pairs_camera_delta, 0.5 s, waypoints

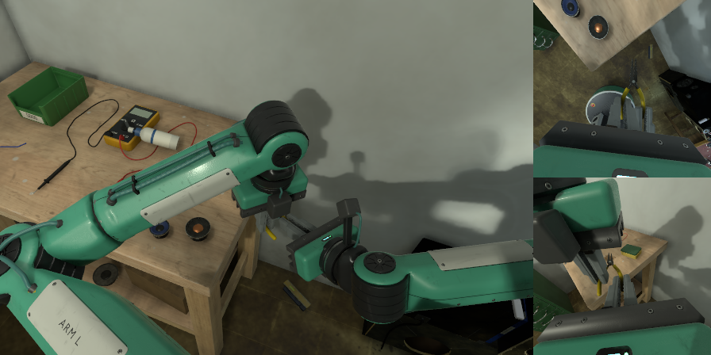R 41 82 640, -53 -31 79, 83 -37 41, 7. L -2 80 629, -7 66 75, 91 -27 32, 6. Camera 707, 7 -66 -75

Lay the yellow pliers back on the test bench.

R: position x=-9 y=+6 z=-8 rotation rx=-0.4 ry=+6.3 rz=+7.5 grip=-7 | L: position x=+0 y=+0 z=+0 rotation rx=+0.0 ry=+0.2 rz=+0.0 grip=-6
